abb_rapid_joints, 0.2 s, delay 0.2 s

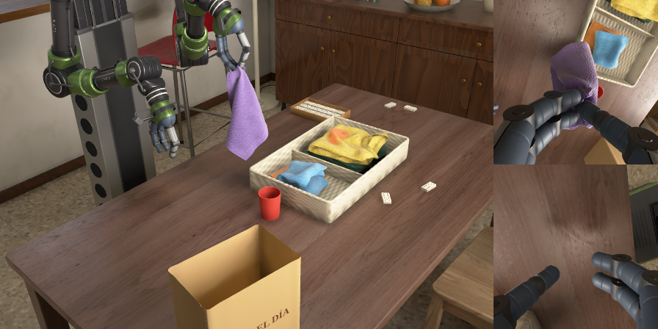R joints -4 -22 132 -14 -72 -160, 379 -225 153, 0 0 -100, -96 28 0, 33, tips 0 -25 146, 12 25 146, -12 24 146. L joints -40 19 125 -34 -98 -149, 501 -37 368, 24 -6 -97, 96 15 22, 0, tips 0 11 144, 12 -4 146, -12 -4 146. Torso joints 665. Base. Camera 1334 -1144 864, -51 69 -51, 82 57 -4
T_ROB_R: MoveAbsJ [-4.1,-21.9,131.9,-13.6,-72.2,-159.7], vmax, fine, tool0;
T_ROB_R: g_MoveTo 32.7;
T_ROB_R: Set_thumb [0.0,-25.4,145.7];
T_ROB_R: Set_index [11.5,24.5,146.4];
T_ROB_R: Set_middle [-11.5,24.2,146.4];
T_ROB_L: MoveAbsJ [-40.3,19.1,124.7,-34.0,-98.1,-148.6], vmax, fine, tool0;
T_ROB_L: g_MoveTo 0.0;
T_ROB_L: Set_thumb [0.0,11.0,144.5];
T_ROB_L: Set_index [11.5,-3.7,145.8];
T_ROB_L: Set_middle [-11.5,-4.3,146.4];
Set_torso [665.2];
Set_base [0.0,0.0,0.0];

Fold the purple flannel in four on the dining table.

T_ROB_R: g_MoveTo 32.8;
T_ROB_R: Set_thumb [0.0,-25.3,145.4];
T_ROB_R: Set_index [11.5,24.2,146.5];
T_ROB_R: Set_middle [-11.5,25.0,146.6];
T_ROB_L: MoveAbsJ [-40.1,19.0,124.9,-33.8,-98.0,-148.7], vmax, fine, tool0;
T_ROB_L: Set_thumb [0.0,-17.5,126.8];
T_ROB_L: Set_index [11.5,18.6,132.6];
T_ROB_L: Set_middle [-11.5,19.5,132.4];
